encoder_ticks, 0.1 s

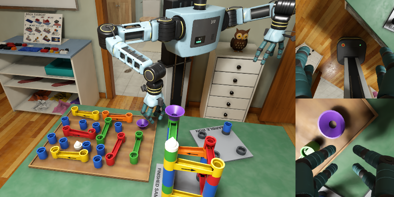R joints 90 111 -107 127 -100 76 104, 291 -442 94, 1 1 -100, -5 100 1, 27, tips 19 -22 131, 19 21 131, -19 22 131, -19 -21 131. L joints 111 36 -91 105 -71 97 -20, 423 102 305, 0 0 -100, 0 -100 0, 112, tips 19 66 131, 19 -66 131, -19 -66 131, -19 66 131. Torso joints 689. Base. Camera 867 -847 661, -70 45 -55, 54 84 1
3074,3310,834,3490,910,2917,3233,27,19,-22,131,19,21,131,-19,22,131,-19,-21,131,3306,2462,1018,3244,1242,3149,1819,112,19,66,131,19,-66,131,-19,-66,131,-19,66,131,689,0,0,2048

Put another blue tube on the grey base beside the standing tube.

3053,3419,851,3439,926,2907,3075,27,19,-22,131,19,21,131,-19,21,131,-19,-21,131,3306,2462,1017,3244,1242,3150,1818,112,19,66,131,19,-66,131,-19,-66,131,-19,66,131,689,0,0,2048
